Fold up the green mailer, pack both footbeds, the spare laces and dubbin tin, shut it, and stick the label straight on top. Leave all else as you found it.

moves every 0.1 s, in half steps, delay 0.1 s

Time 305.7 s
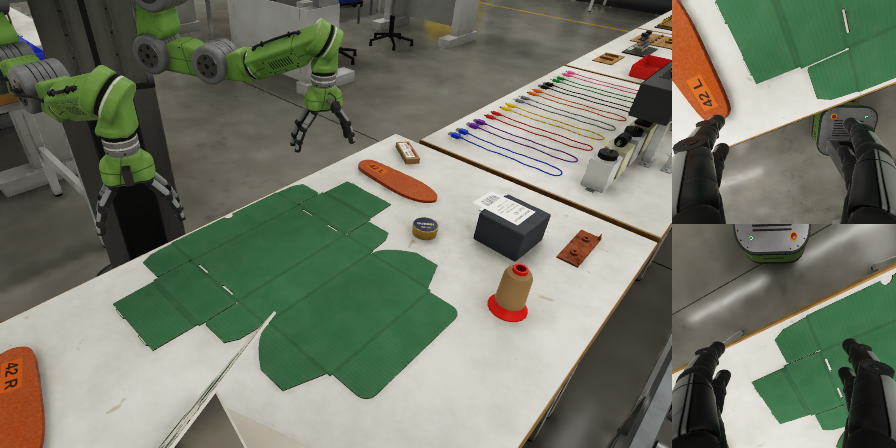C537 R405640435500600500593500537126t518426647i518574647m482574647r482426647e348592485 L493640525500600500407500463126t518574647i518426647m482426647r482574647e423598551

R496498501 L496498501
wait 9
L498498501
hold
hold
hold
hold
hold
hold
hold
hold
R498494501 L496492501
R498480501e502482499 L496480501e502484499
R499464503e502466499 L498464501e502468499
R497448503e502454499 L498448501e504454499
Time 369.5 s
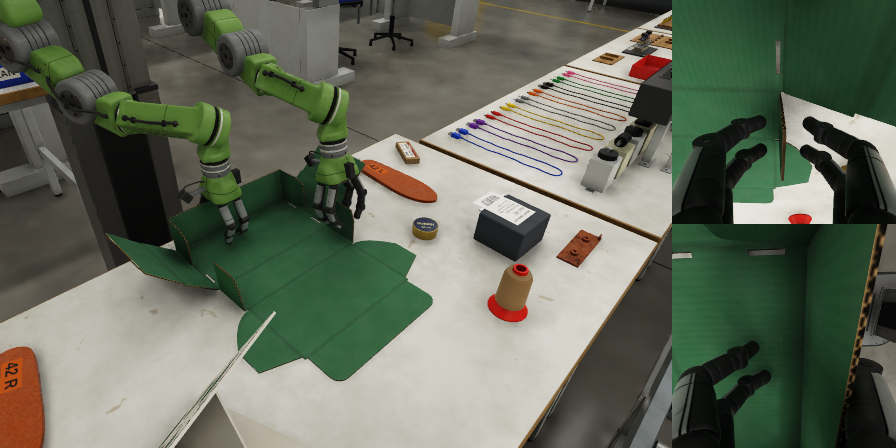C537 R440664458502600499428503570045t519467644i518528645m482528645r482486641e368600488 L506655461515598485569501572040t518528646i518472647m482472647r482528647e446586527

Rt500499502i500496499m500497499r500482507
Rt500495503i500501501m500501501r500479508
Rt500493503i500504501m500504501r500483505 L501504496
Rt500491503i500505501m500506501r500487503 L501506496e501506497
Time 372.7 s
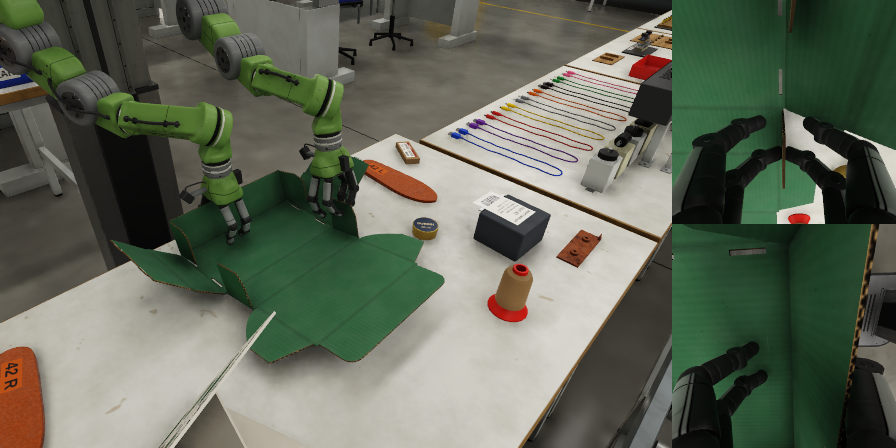C537 R441663458502600499428503570051t518466644i518533645m482532645r482472644e369600488 L502652465514598486569500572040t518528646i518472647m482493642r482507642e442589531

L461486534503500503500
L457494536
L458498533503500503500
L457508534
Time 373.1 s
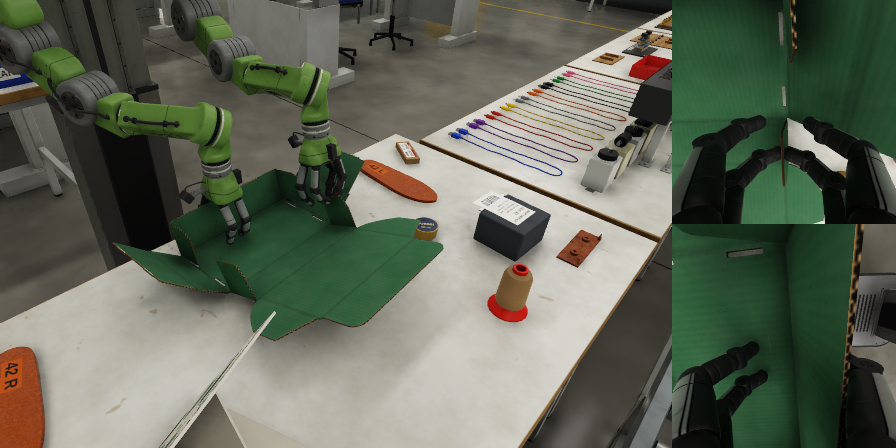C537 R441663458502600499428502569051t518466644i518532645m482532645r482473644e368600488 L495648471513598487569500572040t518528646i518472647m482493642r482507642e436593537

L457516534503500503500
L460524533
L465528529504502505500
L470530525
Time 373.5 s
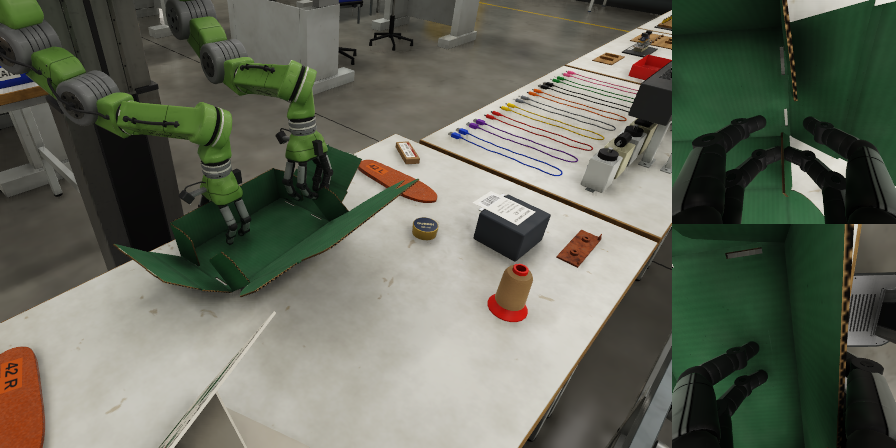C537 R441663458502600499428502569051t518466644i518532645m482532645r482472644e369600488 L487650478512599488569500573040t518528646i518472647m482493642r482506641e430597543

L475530521
L484522514
hold
hold
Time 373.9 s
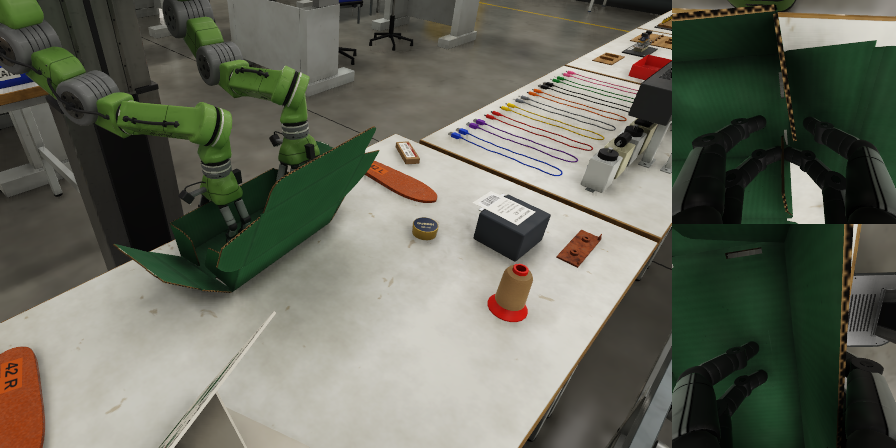C537 R441663458502600499428503569051t518465644i518532645m482532645r482472644e369600488 L483655482511599489569500572040t518528646i518472647m482493642r482506641e427599547

R504534488508490512500 L494520508503488501500
R519532475514480516500 L493532515503480501500
R518532477511484515500 L494532515501484502500
hold
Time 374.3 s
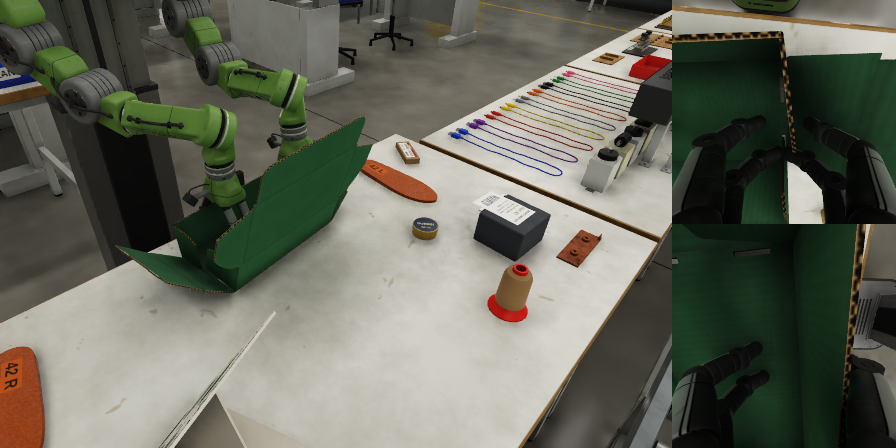C537 R443663456499600502424498565049t519471643i518535646m482536646r482475643e374598485 L482657484512599490564500577040t518528646i518472647m482493642r482506641e426600548

R497532497507498508500
R494532500
hold
R496532499 L497512499503500503500
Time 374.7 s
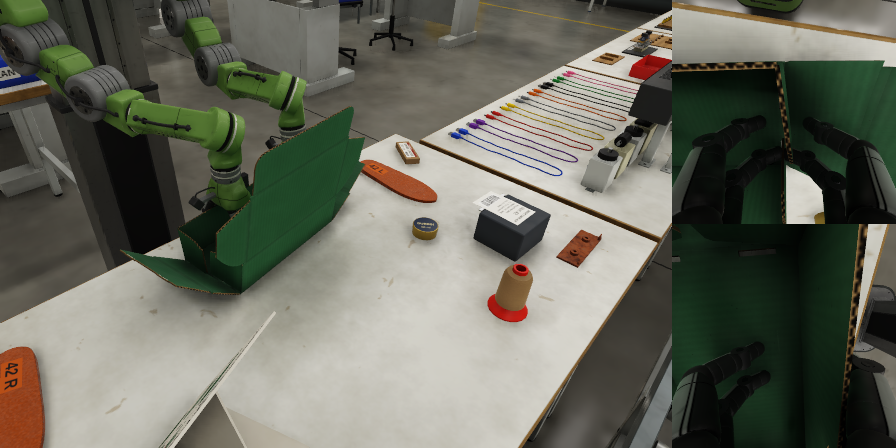C537 R444663454497600503422496562048t519472643i518536646m482536646r482476643e377596483 L482658485512599490562501579040t518528646i518472647m482493642r482506641e425600549

R502530493510492511500 L495522504503494503500
R509528489515488518500 L492534509503488501500
R509528489512490517500 L492532509
hold
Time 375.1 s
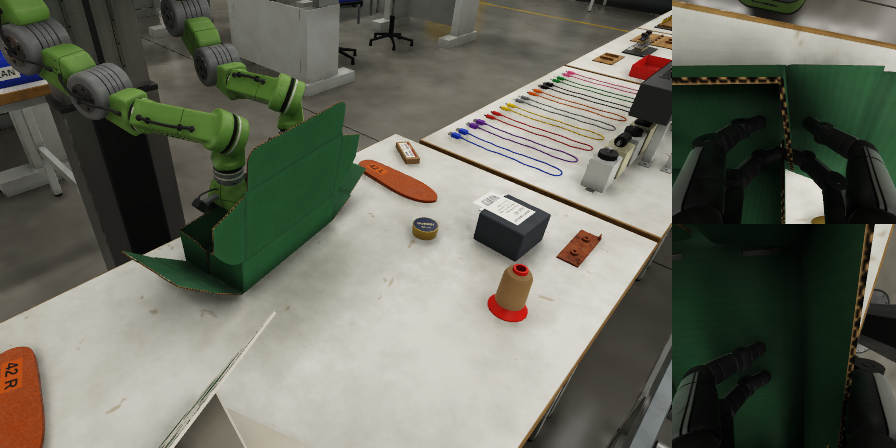C537 R445663453493600506420491559046t519474642i518536646m482536646r482477643e381593481 L481660485512599491558500581040t518528646i518472647m482493642r482506641e425601549

hold
hold
R502528495511494513500 L501508502501494502500
R510526492513490519500 L503506503501492502500
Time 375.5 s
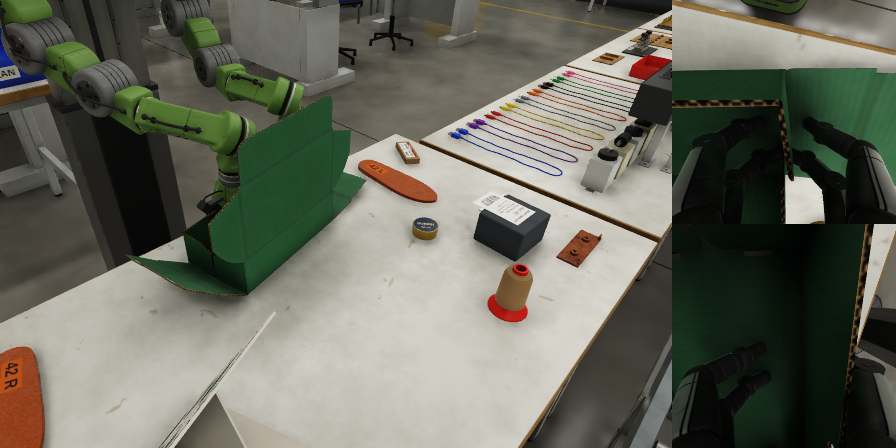C537 R446663453491599506419489557046t519474642i518536646m482537646r482477643e383592480 L481661486512599491557500582040t518528646i518472647m482493642r482506641e424601550

R506526494512492517500 L504506501501494504500
R498528501 L502508499
L500508500
hold
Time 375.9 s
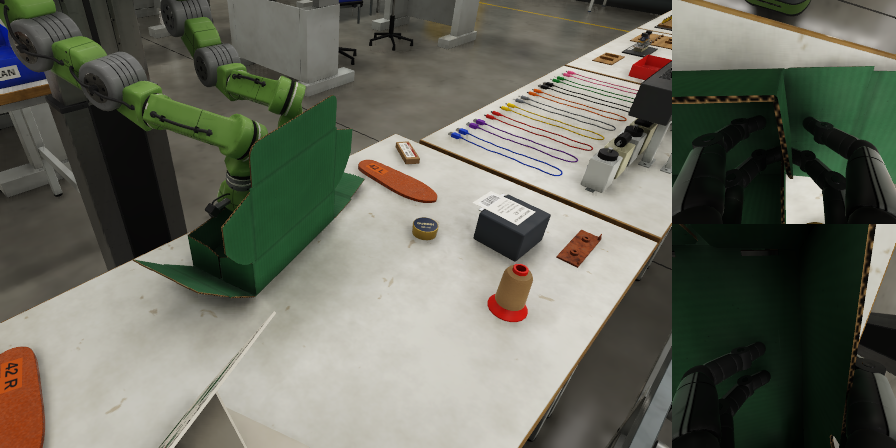C537 R448662451485598509417482553048t519473642i518536646m482538646r482476643e390587477 L481661486512599491554501584040t518528646i518472647m482493642r482506641e424601549

R492530503504500507500
R492532503499500498500
R491534505495500491500
R491534505497500492500
